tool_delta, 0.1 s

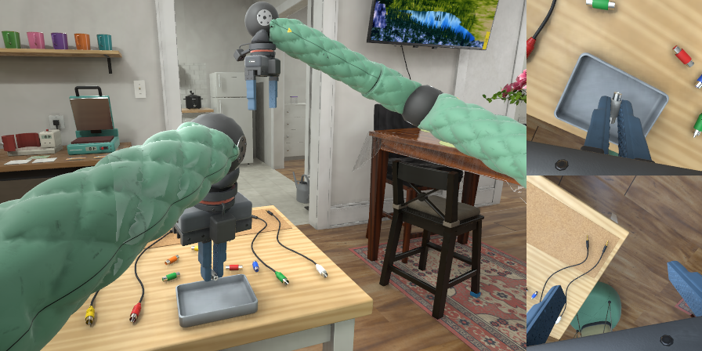R -1 38 931, 0 100 0, 46 0 89, 110. L -85 279 488, -8 99 12, 85 0 53, 10. Camera 1186, 0 25 97, 100 1 0

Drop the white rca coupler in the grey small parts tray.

R501500501 L488499505499499507490
